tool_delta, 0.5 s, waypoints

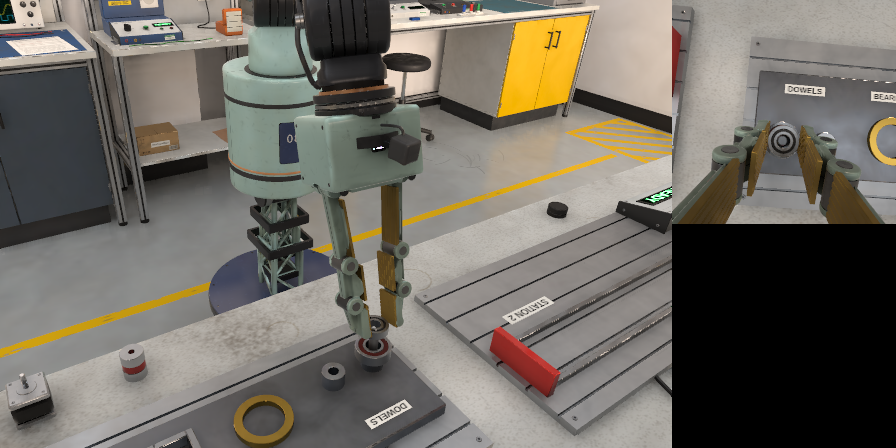R 62 419 505, 14 96 -25, -87 0 -50, 33. Camera 1389, 2 51 86, 100 -3 0

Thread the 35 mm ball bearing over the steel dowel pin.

R495500515500500500467
